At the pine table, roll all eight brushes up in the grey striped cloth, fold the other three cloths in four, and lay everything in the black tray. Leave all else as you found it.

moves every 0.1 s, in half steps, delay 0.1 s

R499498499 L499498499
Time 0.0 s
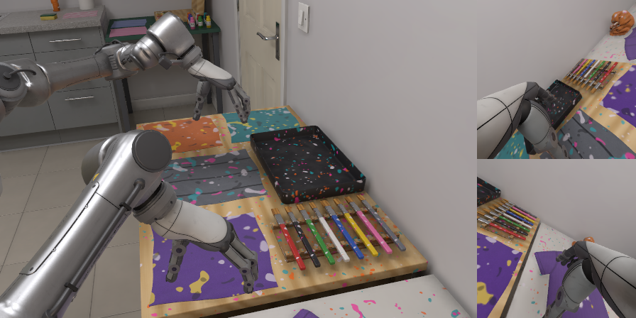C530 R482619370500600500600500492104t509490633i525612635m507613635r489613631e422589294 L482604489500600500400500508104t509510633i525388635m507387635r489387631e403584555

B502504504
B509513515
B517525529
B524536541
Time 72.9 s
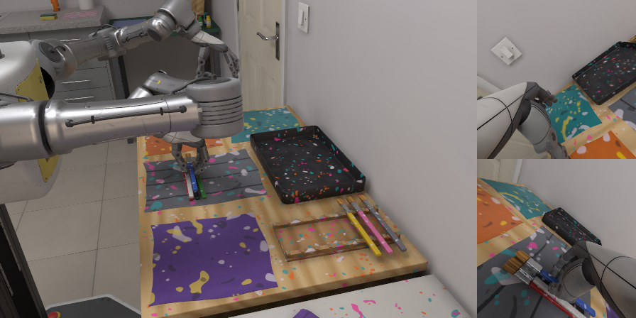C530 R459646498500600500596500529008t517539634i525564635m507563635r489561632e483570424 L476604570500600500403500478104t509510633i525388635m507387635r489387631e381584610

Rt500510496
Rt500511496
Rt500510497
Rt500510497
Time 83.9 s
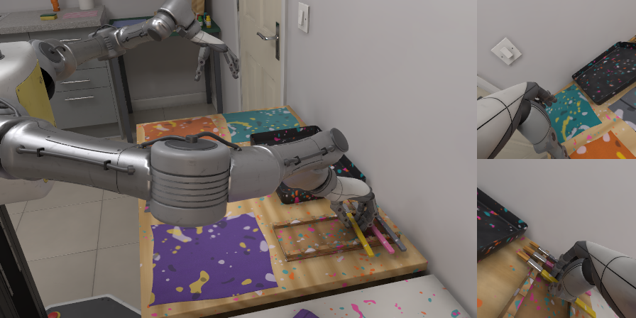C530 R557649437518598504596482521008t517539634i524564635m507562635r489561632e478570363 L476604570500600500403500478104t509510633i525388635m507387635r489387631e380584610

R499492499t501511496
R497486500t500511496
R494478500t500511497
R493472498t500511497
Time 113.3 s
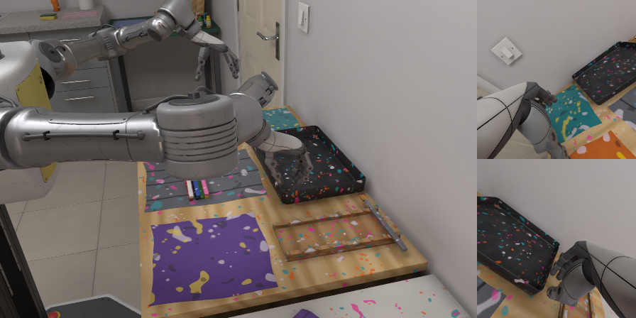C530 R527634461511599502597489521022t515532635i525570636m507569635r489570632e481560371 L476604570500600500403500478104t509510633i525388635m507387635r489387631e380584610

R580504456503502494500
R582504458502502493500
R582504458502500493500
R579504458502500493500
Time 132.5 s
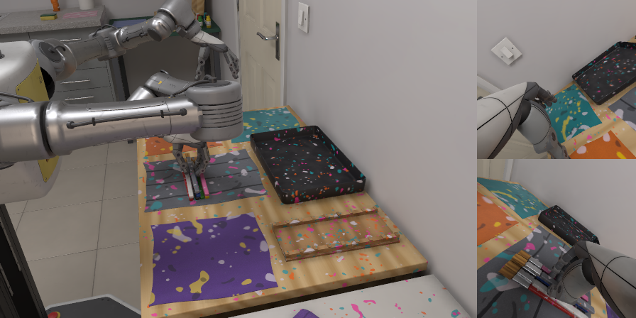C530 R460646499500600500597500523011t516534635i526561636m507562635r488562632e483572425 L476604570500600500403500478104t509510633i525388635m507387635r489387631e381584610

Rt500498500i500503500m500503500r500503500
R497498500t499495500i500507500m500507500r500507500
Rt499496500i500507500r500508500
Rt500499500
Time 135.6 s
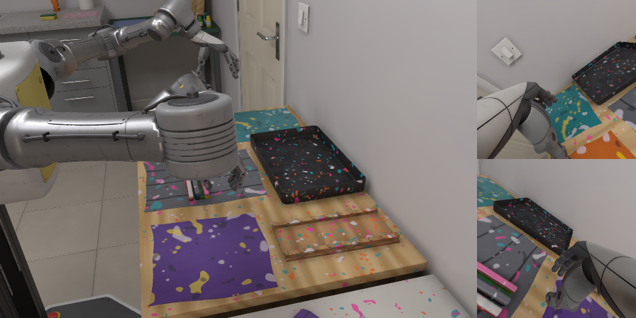C530 R482634461499600504597500522041t514522634i525580636m507580636r488580631e481559373 L476604570500600500403500478104t509510633i525388635m507387635r489387631e380584610

R500500494
hold
R499498499501500499500
hold
hold
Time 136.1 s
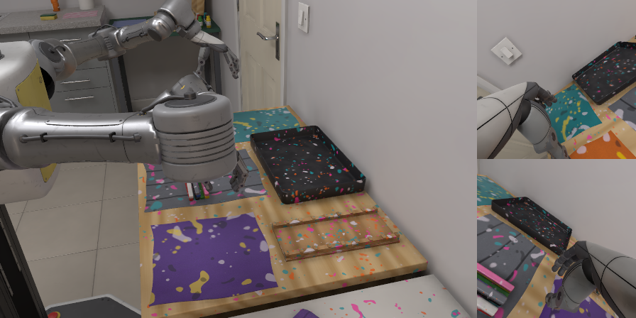C530 R482634460499600504597500522044t514521634i525580636m507581636r488581631e480559371 L476604570500600500403500478104t509510633i525388635m507387635r489387631e380584610

B499500500
B493504500
B481511500
B468520499
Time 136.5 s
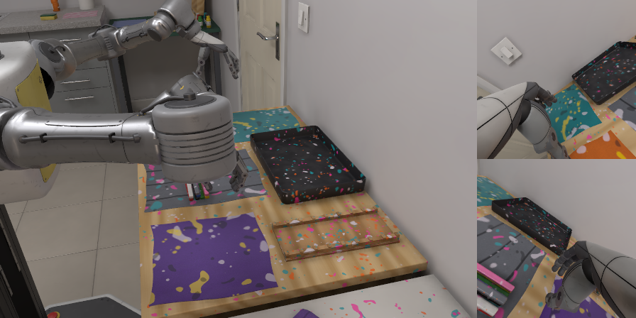C530 R482634460499600505597500522044t514521634i525580636m507581636r488581631e479559371 L476604570500600500403499478104t509510633i525388635m507387635r489387631e379584610

B457526499
B451529499
B450530499
B453528499
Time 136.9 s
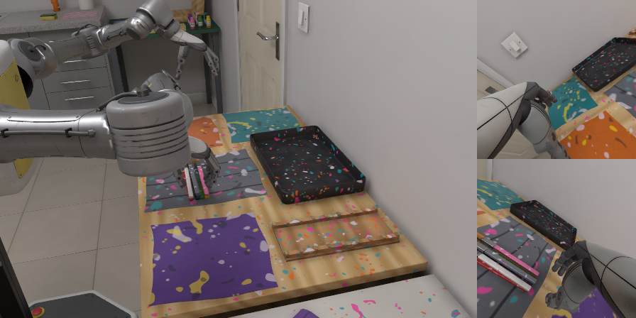C530 R462634466499600505598500522044t514521634i525580636m507581636r488581631e461558377 L457603576500600500402500478104t509510633i525388635m507387635r489387631e361584616

B459524499
B470518500
B483510500
hold
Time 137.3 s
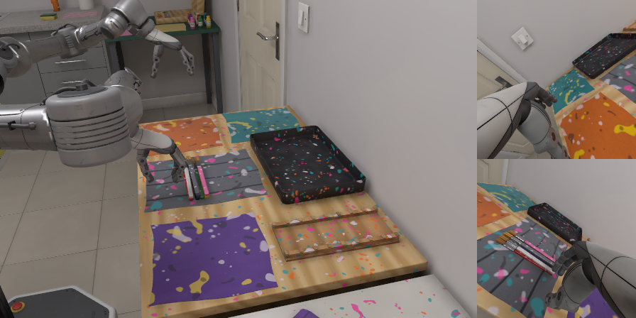C530 R443634472499600504598500522044t514521634i525580636m507581636r488581631e441559383 L438603582500600500402500478104t509510633i525388635m507387635r489387631e343584622

hold
hold
hold
R490494501
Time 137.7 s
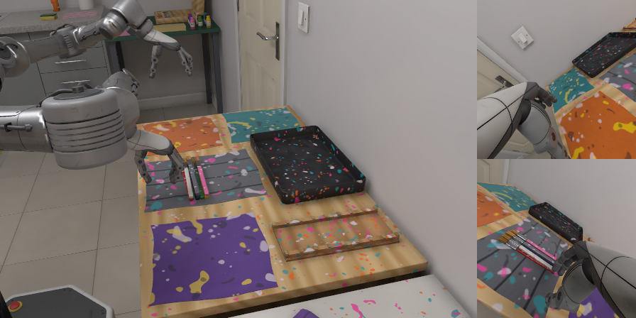C530 R443635472499600505598500522044t514521634i525580636m507581636r488581631e440559383 L438604582499600500402499478104t509510633i525388635m507387635r489387631e342584622

hold
hold
hold
hold
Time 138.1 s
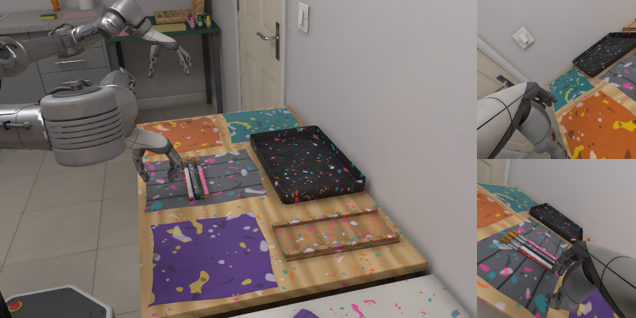C530 R442634472499600505598500522044t514521634i525580636m507581636r488581631e440559383 L437604583500600500402500478104t509510633i525388635m507387635r489387631e341584622

hold
L497502489t500498501i500502501m500502500r500502500
R497500497t500501500 L499508479t500496501m500501500r500505500
R497502497 L504516463t500486503i500508502m500504500r500506500
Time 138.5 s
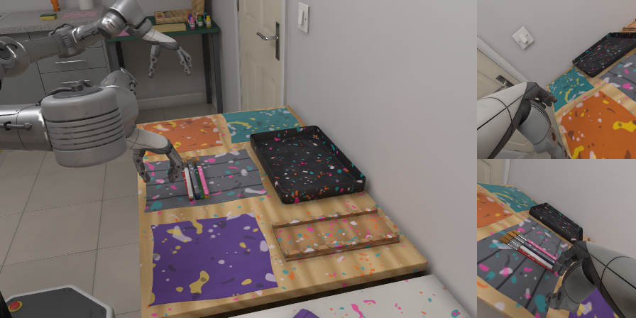C530 R442634472499600505598500522044t514521634i525580636m507581636r488581631e440559383 L437604582500600500402500478104t509510633i525388635m507388635r489387631e342584622

R497504497i500499500m500499500r500499500 L504524449t500497500i500501500r500502500
R497506497 L506532434499500499500t500498499i500500499m500505500r500503500
R496506496 L506538422t500502498i500497498m500505500r500505500
R496506496 L506544417t500498499i500501498m500505500
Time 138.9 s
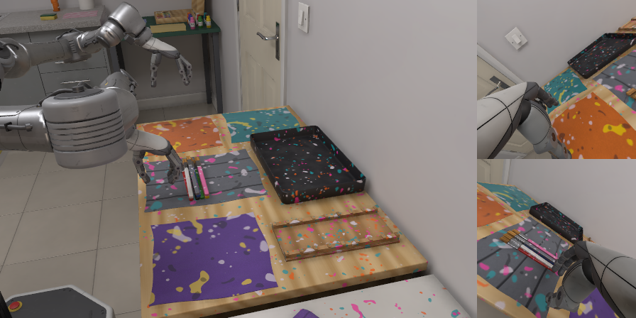C530 R442635472499600505598500522042t514522634i525580636m507580636r488580631e440559383 L438609572500600499402500478092t510502634i524397637m506392635r489392631e348590620

R496506496 L505546412497500500500t501495500i500502498m500505500r500505500
R494508497 L505548410t501494500m500505500r500505500
R494508497i500499500m500499500 L505550410t501494500i501504499m500505500r500505500
R496510496t500501500 L503548414t501495500m500505500r500505500
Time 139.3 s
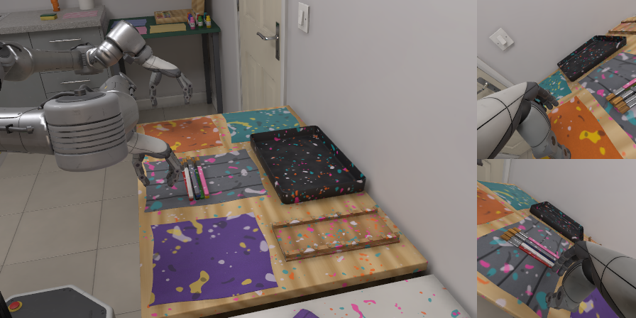C530 R441637471499600505598500522042t514522634i525579636m507580636r488580631e440561383 L440621552500600498402500478082t511497634i524399636m506399635r489400631e363603611

R496510496r500499500 L502544421499500499500t501495500i500504500m500505500r500505500
R494508497 L499540432t501495500i500504500m500505500r500505500
R494508497t500501500 L494538442497500500500t501495500i500504500m500505500r500505500
R494508497 L490534452t501495500i500504500m500505500r500505500
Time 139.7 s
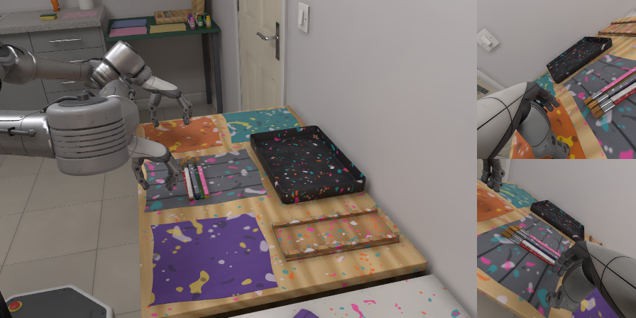C530 R441639471499600505598500522040t514522634i525579636m507579636r488579631e440562383 L441629538501600498402500478071t512492634i525404636m506405635r489405631e370610604

R494508497t500501500i500499500m500499500r500499500 L485530459t501495500i500504500m500505500r500505500
R494510497 L480526459t501495500i500505500m500505500r500505500
R494510497t500501500 L475526460497502500500t501496500i500506500m500505500r500505500
R494512497 L473524463t501496501m500505500r500505500
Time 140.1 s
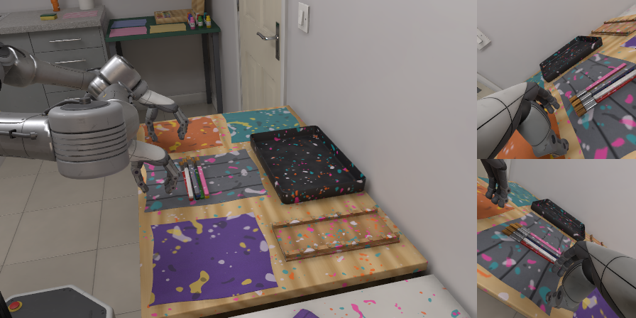C530 R440641470499600505598500522039t514523634i525578636m507578636r488579631e441564383 L439636528501600497403500478060t513486634i525409636m506411635r489411631e374617598

R494512497t500501500m500499500r500499500 L471524464t501496501i500505500m500505500r500505500
R494512497 L472524468i500505500m500505500r500505500
R496512498t500501500i500499500 L474524473t501496500i500505500m500505500r500505500
R496512498 L478522480t501496500i500505500m500505500r500505500e496516490
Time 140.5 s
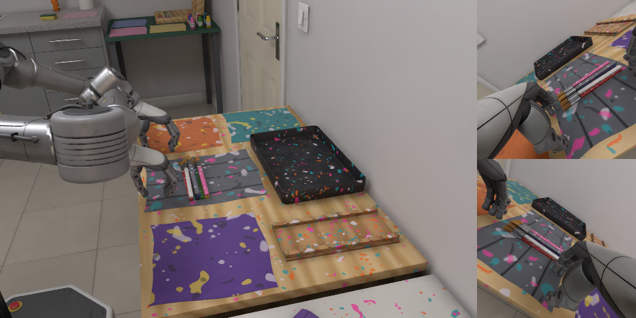C530 R439644470499600505598500522037t514524634i525578636m506577636r488578631e441566383 L433641520501600495402500478049t513481634i525416636m506417635r489418631e374623593

R497512500 L482522484t501495500i500506500m500505500e496512493
R497514500 L487524490i500502500m500501500e493512496
R497518500 L492524494t501490498i499506499m500503499e490514498
R497516500 L494520497t500499500i500501500m500501500e489512500
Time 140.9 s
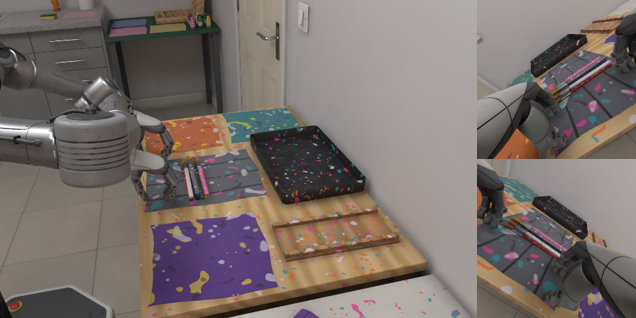C530 R439648470499600505598500522036t514524634i525577636m506577636r488578631e441569384 L430647517501600496402500478038t514476634i525422636m506422635r489422631e372627591

R497512500 L494516497i500501500e492508500
Le496504501
R499502499 L499502499
hold
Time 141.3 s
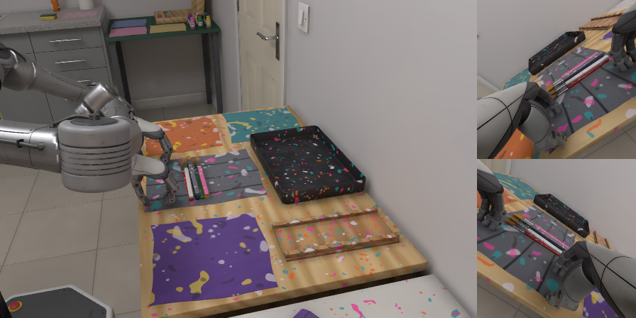C530 R439650470499600505598500522036t514524634i525577636m506577636r488578631e441570384 L429650516501600495402500479035t514475634i525424635m506423635r489423631e371628591

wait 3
R499498501 L497496500
hold
hold
R497498500
hold
hold
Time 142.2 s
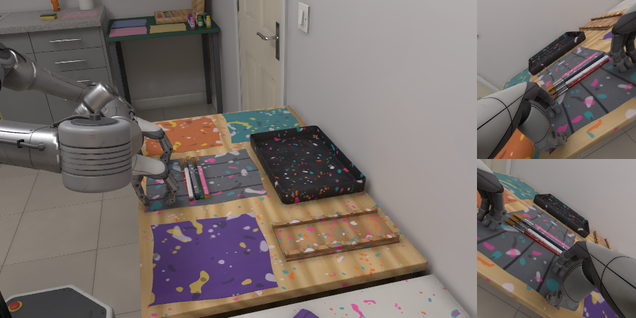C530 R439650470499600505598500522036t514524634i525577636m506577636r488578631e441570384 L429650516501600495402500479036t514475634i525424635m506423635r489423631e371628591

L497500500
R499502501 L497502500
R499504501 L499504499
R499504499 L499504499
R499504499 L499504499
